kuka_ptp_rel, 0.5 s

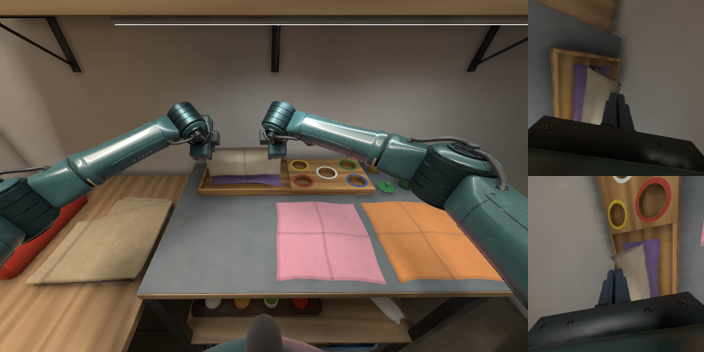R joints 85 12 -84 71 -135 71 153, 677 -35 156, 69 -1 -72, -72 0 -69, 2. L joints 76 31 -70 82 -137 71 141, 677 166 154, 70 1 -72, 72 0 70, 2. Torso joints 400. Base. Head 0 38. Camera 116 0 480, 79 0 -61, 0 -100 0

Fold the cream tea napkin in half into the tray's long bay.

R: PTP_REL {A1 -1.90, A2 -7.40, A3 -0.41, A4 -19.66, A5 -4.36, A6 -13.34, A7 -5.17}
R: GRIP(0.0)
L: PTP_REL {A1 -0.11, A2 -8.40, A3 -0.10, A4 -18.64, A5 -4.24, A6 -12.32, A7 -4.67}
L: GRIP(0.0)
